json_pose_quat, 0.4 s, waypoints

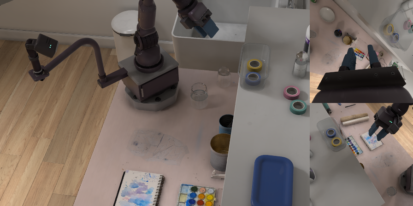R 421 2 609, 46 40 -79, 86 2 50, 34. Camera 1468 -788 1639, -61 33 -72, 54 84 -8
{"arm": {"position": [0.421, 0.002, 0.609], "rotation": [0.041, 0.624, 0.713, 0.318], "gripper": 0.034}}

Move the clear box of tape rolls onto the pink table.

{"arm": {"position": [0.471, 0.016, 0.636], "rotation": [-0.070, 0.757, 0.482, 0.436]}}
